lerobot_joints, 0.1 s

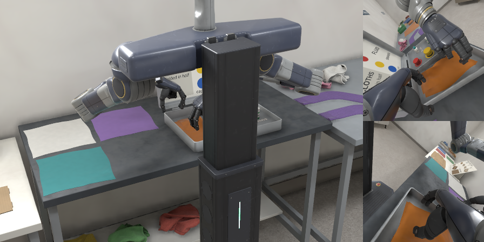R joints 80 60 -104 119 85 -69 -52, 307 -145 79, 0 0 -100, 1 100 0, 62, tips 15 8 124, 24 85 126, 6 85 125, -10 41 66, -21 39 59. L joints 15 61 -73 79 78 -69 -36, 459 -77 106, 0 1 -100, 1 100 1, 61, tips 15 -9 125, 24 -85 125, 6 -85 125, -10 -40 66, -22 -39 59. Torso joints 636. Base. Camera -1145 629 924, 81 -38 -45, -44 -90 -3
{"right_j1.pos": 79.6, "right_j2.pos": 59.6, "right_j3.pos": -104.3, "right_j4.pos": 118.8, "right_j5.pos": 85.1, "right_j6.pos": -68.8, "right_j7.pos": -51.9, "right_grip.pos": 64, "right_thumb_x.pos": 15.1, "right_thumb_y.pos": 8.4, "right_thumb_z.pos": 124.3, "right_index_x.pos": 23.5, "right_index_y.pos": 85.1, "right_index_z.pos": 125.5, "right_middle_x.pos": 5.9, "right_middle_y.pos": 84.6, "right_middle_z.pos": 125.3, "right_ring_x.pos": -9.7, "right_ring_y.pos": 40.7, "right_ring_z.pos": 65.6, "right_little_x.pos": -21.0, "right_little_y.pos": 39.5, "right_little_z.pos": 59.1, "left_j1.pos": 14.5, "left_j2.pos": 60.9, "left_j3.pos": -72.6, "left_j4.pos": 79.0, "left_j5.pos": 78.2, "left_j6.pos": -68.6, "left_j7.pos": -35.8, "left_grip.pos": 64, "left_thumb_x.pos": 15.3, "left_thumb_y.pos": -9.0, "left_thumb_z.pos": 124.7, "left_index_x.pos": 23.7, "left_index_y.pos": -85.0, "left_index_z.pos": 125.4, "left_middle_x.pos": 6.4, "left_middle_y.pos": -85.1, "left_middle_z.pos": 125.2, "left_ring_x.pos": -10.0, "left_ring_y.pos": -40.2, "left_ring_z.pos": 65.8, "left_little_x.pos": -21.5, "left_little_y.pos": -39.2, "left_little_z.pos": 59.4, "t1.pos": 635.5, "forward.pos": 0.0, "left.pos": 0.0, "turn_left.pos": 0.0}

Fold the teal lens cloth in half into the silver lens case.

{"right_j1.pos": 73.9, "right_j2.pos": 60.0, "right_j3.pos": -100.7, "right_j4.pos": 121.9, "right_j5.pos": 83.8, "right_j6.pos": -69.4, "right_j7.pos": -43.6, "right_grip.pos": 63, "right_thumb_x.pos": 15.2, "right_thumb_y.pos": 8.3, "right_thumb_z.pos": 124.6, "right_index_x.pos": 23.5, "right_index_y.pos": 84.1, "right_index_z.pos": 125.5, "right_middle_x.pos": 5.9, "right_middle_y.pos": 84.2, "right_middle_z.pos": 124.8, "right_ring_x.pos": -9.8, "right_ring_y.pos": 40.7, "right_ring_z.pos": 65.4, "right_little_x.pos": -21.6, "right_little_y.pos": 39.5, "right_little_z.pos": 58.5, "left_j1.pos": 19.8, "left_j2.pos": 60.2, "left_j3.pos": -73.1, "left_j4.pos": 82.2, "left_j5.pos": 79.4, "left_j6.pos": -70.8, "left_j7.pos": -38.0, "left_grip.pos": 64, "left_thumb_x.pos": 15.5, "left_thumb_y.pos": -8.8, "left_thumb_z.pos": 124.3, "left_index_x.pos": 23.7, "left_index_y.pos": -84.7, "left_index_z.pos": 125.6, "left_middle_x.pos": 6.5, "left_middle_y.pos": -84.4, "left_middle_z.pos": 125.1, "left_ring_x.pos": -10.0, "left_ring_y.pos": -40.2, "left_ring_z.pos": 65.8, "left_little_x.pos": -21.1, "left_little_y.pos": -39.2, "left_little_z.pos": 58.7, "t1.pos": 635.3, "forward.pos": 0.0, "left.pos": 0.0, "turn_left.pos": 0.0}
